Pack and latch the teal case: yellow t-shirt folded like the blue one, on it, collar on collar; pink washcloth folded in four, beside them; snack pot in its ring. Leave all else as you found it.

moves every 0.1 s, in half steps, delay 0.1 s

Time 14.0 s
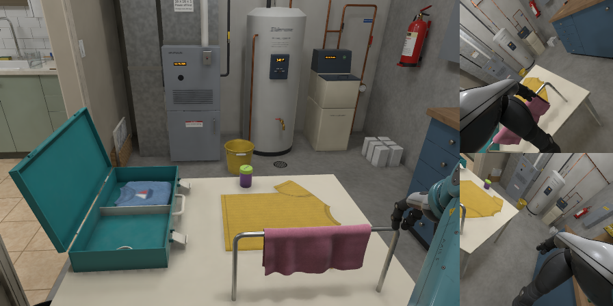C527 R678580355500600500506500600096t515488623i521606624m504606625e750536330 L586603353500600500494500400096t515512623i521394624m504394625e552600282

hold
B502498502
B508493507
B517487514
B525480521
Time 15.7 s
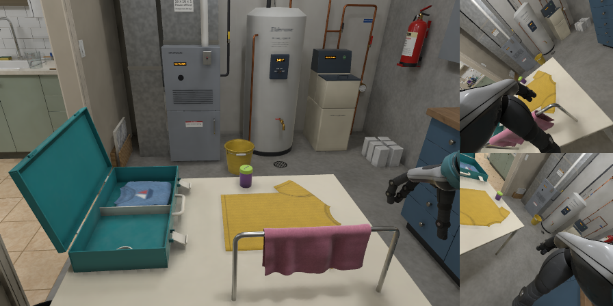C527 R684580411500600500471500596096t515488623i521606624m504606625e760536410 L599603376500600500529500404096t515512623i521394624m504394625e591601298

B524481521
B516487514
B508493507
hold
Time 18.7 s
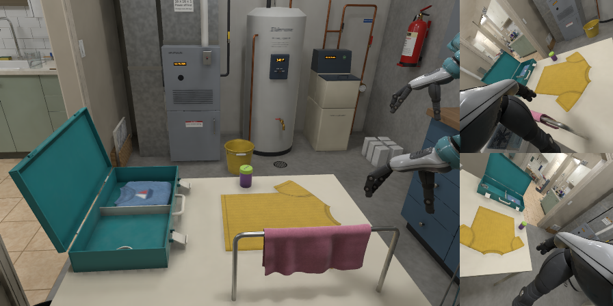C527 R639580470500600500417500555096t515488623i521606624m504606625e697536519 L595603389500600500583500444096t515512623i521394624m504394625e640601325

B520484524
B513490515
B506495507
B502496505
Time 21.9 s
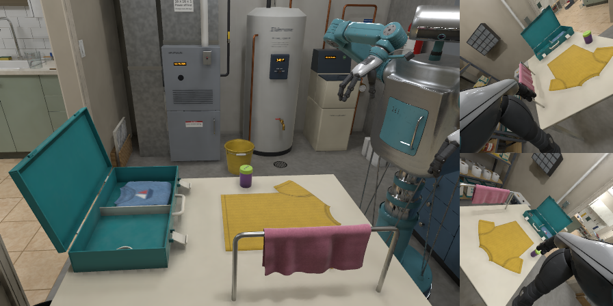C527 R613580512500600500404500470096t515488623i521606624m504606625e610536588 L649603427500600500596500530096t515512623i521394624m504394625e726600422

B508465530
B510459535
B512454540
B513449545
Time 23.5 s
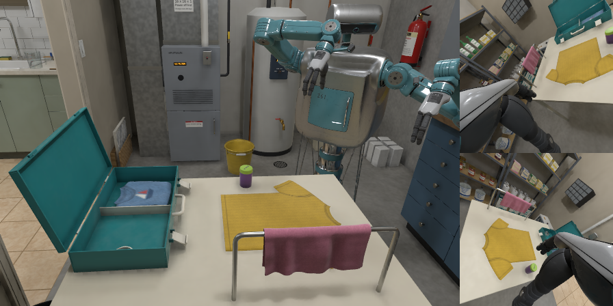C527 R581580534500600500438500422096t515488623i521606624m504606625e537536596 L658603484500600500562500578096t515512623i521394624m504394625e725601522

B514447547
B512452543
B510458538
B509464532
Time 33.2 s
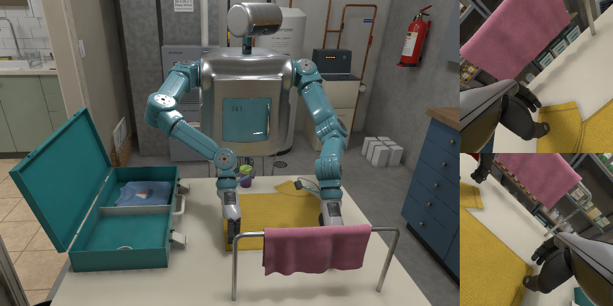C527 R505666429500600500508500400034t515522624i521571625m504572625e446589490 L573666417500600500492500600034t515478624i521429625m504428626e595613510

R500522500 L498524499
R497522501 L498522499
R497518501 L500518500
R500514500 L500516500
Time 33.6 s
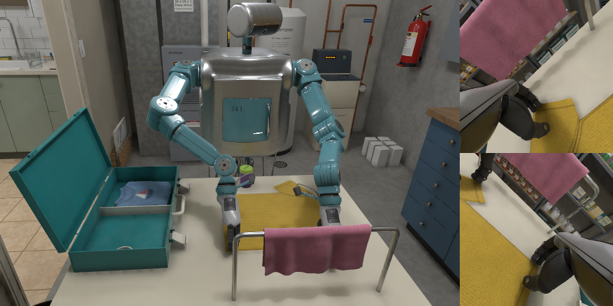C527 R505670429500600500508500400034t515522624i521571625m504572625e447591490 L573670417500600500492500600034t515478624i521429625m504428626e593614510

hold
R500504500
hold
Lm500500499
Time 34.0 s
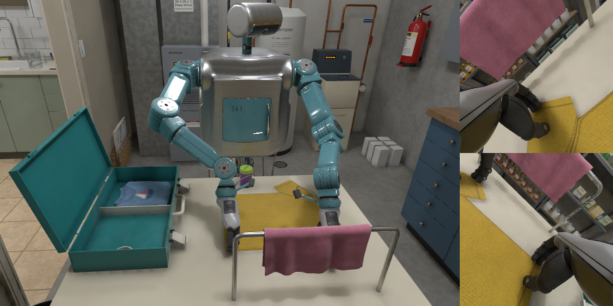C527 R505672429500600500508500400034t515522624i521571625m504572625e447592490 L573672417500600500492500600034t515478624i521429625m504429626e593614510

hold
L500502500
R500502500 L500504500
R500504500 Li500499501m500500501
R500506500t500500501 L500506500
hold
L500508500t500500501
hold
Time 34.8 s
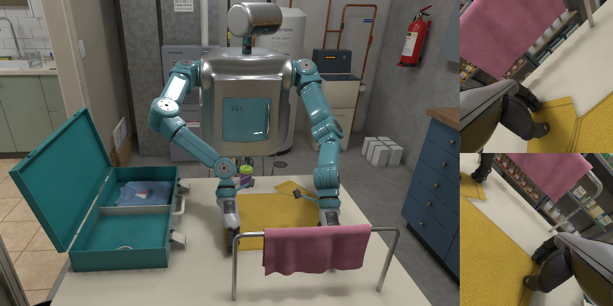C527 R505672430500600500508500400034t515523625i521571625m504572625e447593490 L573672417500600500492500600034t515478624i521430626m504429625e592614510

hold
Li501498500
Rt500503500i500499500m500499500 Lt500496500i500503500m500502500
R499506502t500506499i500496500m500496500 L501506503t500493500i500506500m500505500
R499504504 L501506506m500505500
R499504504t500506499i500496500m500496500 L501506506t500493500i500506500m500505500
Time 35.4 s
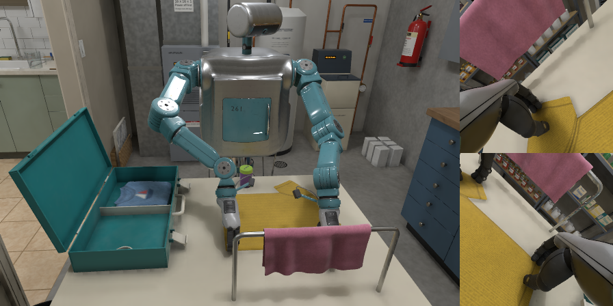C527 R505672430500600500508500400029t515525624i521569625m504569625e447593490 L572672417500600500492500600027t515474625i521433626m504432625e592614510

R499504504t500504500i500496500m500496500 L501506506t500494500i500506500m500505500
R499504504i500496500m500496500 L501506506t500494500i500506500m500505500
R499502504t500502500i500496500m500496500 L501506506t500493500i500507500m500505500
R499504504t500503500i500496500m500496500 L503506507t500493500i500507500m500505500
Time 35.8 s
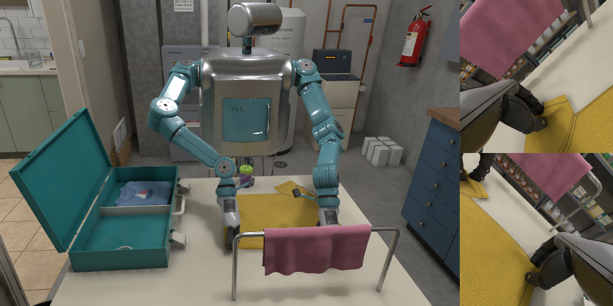C527 R505672431500600500508500400019t515530624i521564625m504565625e447593490 L572672418500600500492500600014t515468625i521440626m504438625e594615511

R499504504i500496500m500496500 L503506507t500493499i500507499m500505499
R498502506t500502500i500495500m500496500 L503506507t500492499i500507499m500505500
Rt500502500i500495500m500496500 L501506506t500493499i500506499m500505500
R499502504t500502500i500495500m500496500 L501504506t500493499i500505499m500504500
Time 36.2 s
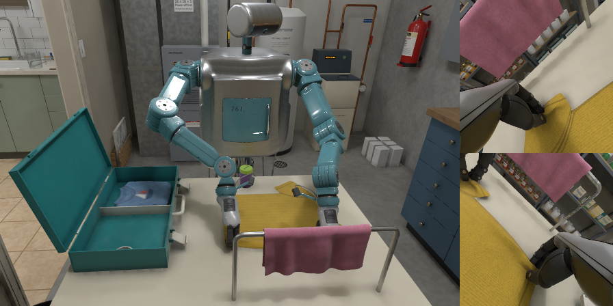C527 R505672432500600500508500400011t515534624i521559625m504560625e446592490 L572672419500600500492500600002t515462625i521447626m504444625e595616512

R498502506t500502501i500495500m500496501 L500506507t500494500i500502500m500505500
Rt500502501i500495500m500496500 L501506506t500498499i500502499m500505500
Rt500503501i500494500m500495500 Lm500506500
R500504500t500505500i500493499m500494500 Lt500497498i499503499m500504499
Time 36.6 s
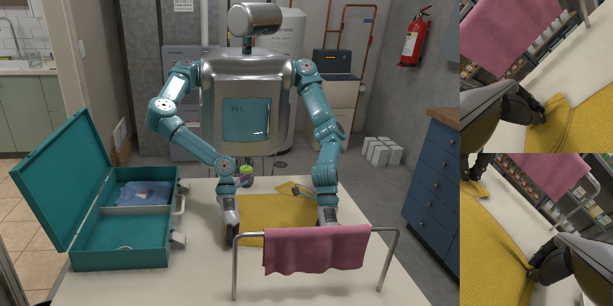C527 R505672433500600500508500400005t515535625i521555626m504555626e445592490 L572672420500600500492500600000t515461626i522446626m504448626e596617513

Rt500506500i500492498m500495500 Lt501484495i499511496m500504497
Rt500508499i500494498m500494499 Lt503472489i498518493m500506495
Rt501509498i499494498m500497499 Lt504463482i497524488m501510493
Rt502521492i498486494m500493496 Lm501510494
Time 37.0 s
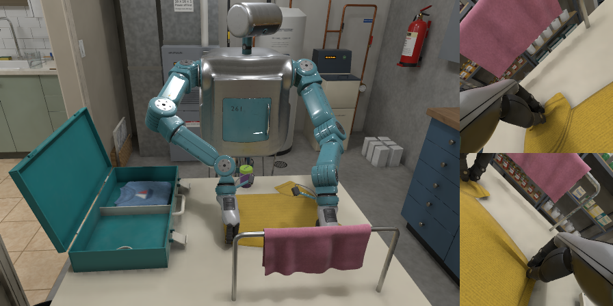C527 R505672433500600500508500400000t515537626i522550626m504551626e445592490 L572672420500600500492500600000t514460625i521448626m504450625e596617513

Rt504533485i497479490m501489494 Lt505464482
Rt504537482i496476488m501488494
Rm501488494
hold
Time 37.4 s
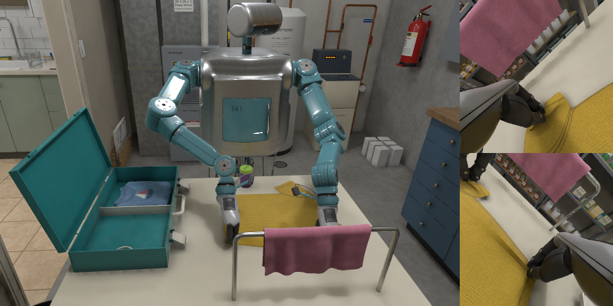C527 R505672433500600500508500400000t514538625i522549625m505549626e445592490 L572672420500600500492500600000t515460625i522448626m504450625e596617513

R500504500i496477488 L502502501
R500500500498500499500 L502494501498498499500e513498502
R500494500496500499500 L502484501496498499500
R499492502496500499500 L501476503496500499500
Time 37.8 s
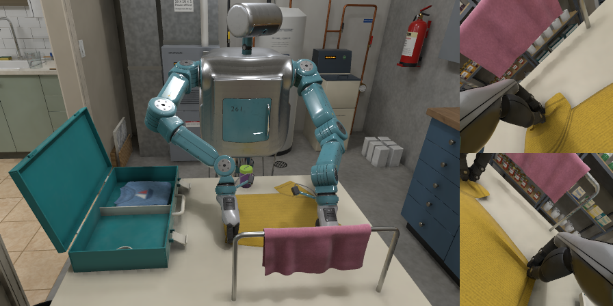C527 R505672433500600499508499400000t515538625i522549625m506549626e445592490 L572671421500600499491501600000t515459625i522448626m504450625e597617513

R499492502494500498500 L499474504494500501500
R501492503493500500500 L500476507493500500500
R501490503493500500500 L499474512494500498500
R499490504493500500500 L500472514494500498500
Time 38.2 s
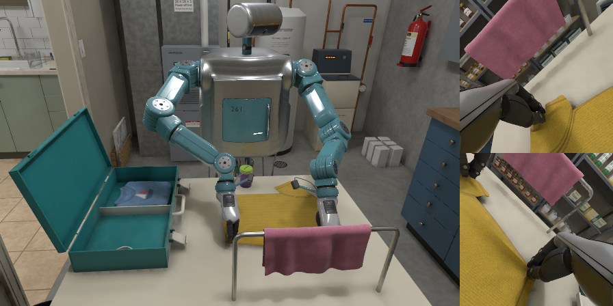C527 R505670433501600494508494401000t515538625i522549625m506549626e443592491 L572665422501600494491506599000t515459625i522448626m504450625e602618515

R499490504493500500500 L498472518493500500500
R500490507493500500500 L500474522493500500500
R500490507491500499500 L498474525493500500500
R500492507491500499500 L498474528491500499500
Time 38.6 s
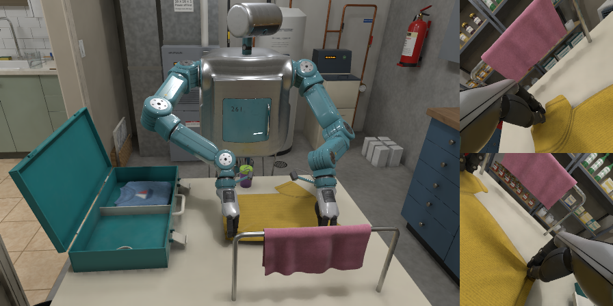C527 R505667434501599489509489401000t515538625i522549625m506549626e441592491 L572660426501599489491511599000t515459625i522448626m504450625e606619518

R499492509491500499500 L496476534491500499500
R498492511491500499500 L497478537491500499500
R498494511493500500500 L497482539491500499500
R499496512493500500500 L495484543491500499500
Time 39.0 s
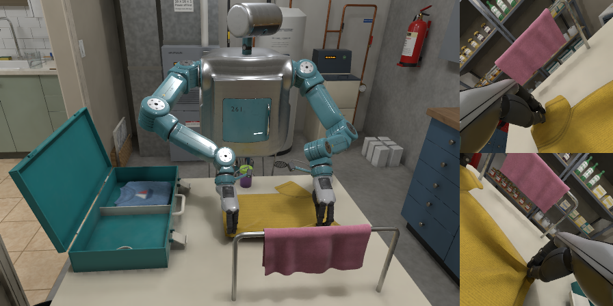C527 R505666436502598482508482402000t514538625i522549625m506549626e439592492 L571654433502598482491518598000t515459625i522448626m504450625e611622523

R499496512490500500500e496498502 L496486545493502500500
R498496513488500499500e497494501 L497490547493502500500
R503496514489500498500e503484495 L496494548491500499500
R506500516491500499500e523460484 L496500548491500499500
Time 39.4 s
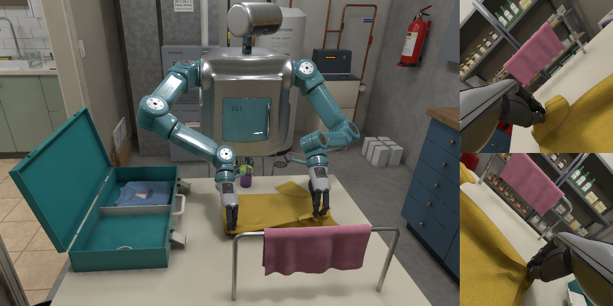C527 R505665439503597474508474404000t514538625i522549625m506549626e438591492 L570651444502597474492526596000t515459625i522448626m504450625e617625532

R504500515491500499500e545432477 L496504548490500500500
R500502514493500500500e561422478 L497508547490500500500
R495502511492500502500e569428484 L496510545491500499500
R496502509492502502500e567444490 L495514543491500499500
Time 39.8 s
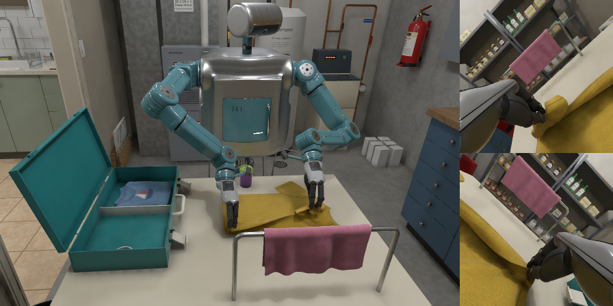C527 R505665441503595469509469405000t514538625i522549625m506549626e446580488 L570652452502595468492532594000t515459625i522448626m504450625e620627539

R497502508493502500500e561462496 L497518539491500499500
R499502504494502501500e537480499 L497520537491500499500
R501500503e517496500 L496518531493500500500
Re507500500
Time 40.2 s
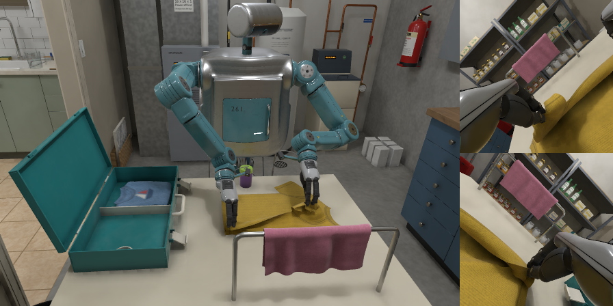C527 R504665442503593464508464407000t514538625i522549625m506549626e458571487 L569656461503592462492538592000t515459625i522448626m504450625e622630547

L499504504
hold
hold
hold
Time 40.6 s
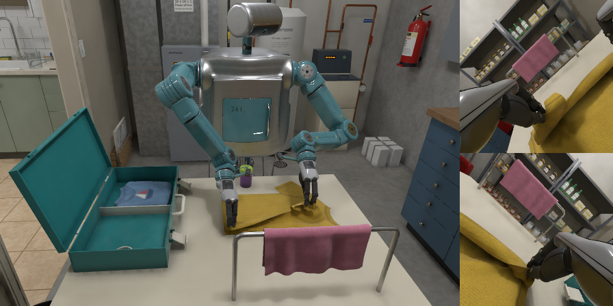C527 R504665443502593464508464407000t514538625i522549625m506549626e458571487 L569657462503592461492539592000t515459625i522448626m504450625e622631549

hold
R500500500498500499500
hold
R499502504502500501500 L499502502498500499500
R499502509504500501500e486504500 L498508506497500498500
R499500512506500499500e483506500 L499514512496500499500
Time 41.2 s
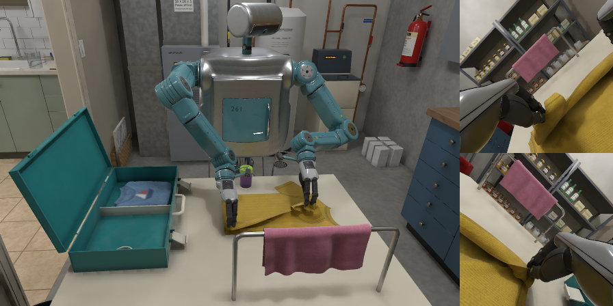C527 R504665443502593464508464407000t514538625i522549625m506549626e458571487 L569657462503592461492539592000t515459625i522448626m504450625e622631549

R495502514506500499500e480506501 L498516513496500499500
R497502515507500500500e483506500 L499518512494500498500
R497506515507500500500e483508500 L500522510493500500500e504504515
R500506514507498500500e484508501 L500522510493500500500
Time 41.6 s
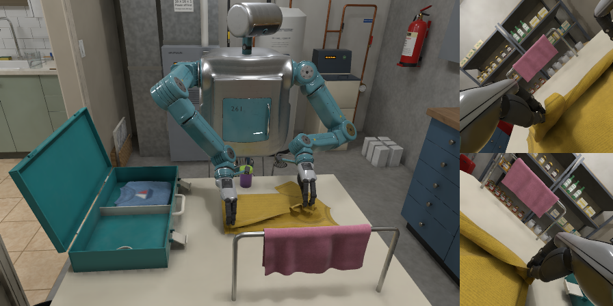C527 R504666446503595468507468406000t514538625i522549625m506549626e454572487 L568660464504590457493543590000t515459625i522448626m504450625e622632553

R499508512507498500500e484510501 L500522510494500498500
R499508509507500500500e484512501 L499524509494500498500
R497510508e487516501 L500522507493500500500
R500512507504500501500e489516502 L499518504
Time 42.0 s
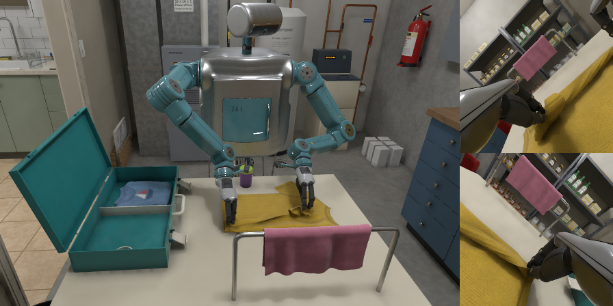C527 R504667449503596473508473404000t514538625i522549625m506549626e451574487 L568665466505588453493547588000t515459625i522448626m504450625e622633556

R501512506e489518502 L501518503496500499500
R499508502503500499500e492512502 L499512502
hold
hold
